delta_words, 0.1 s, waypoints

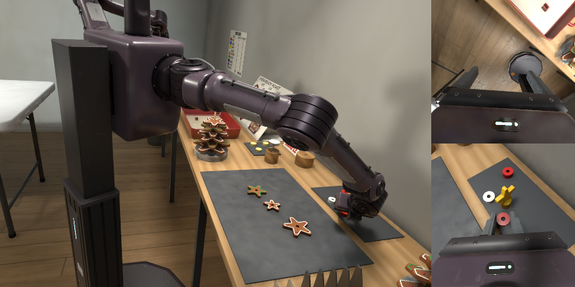R 485 533 757, 19 70 68, 96 0 -27, 29. L -251 300 1359, 0 100 0, 72 0 -69, 110. Base. Camera 555, 4 40 91, 100 -10 0

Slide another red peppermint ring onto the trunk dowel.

R up 17 tipaway 0 close 5 L right 0 tipaway 0 B500500500
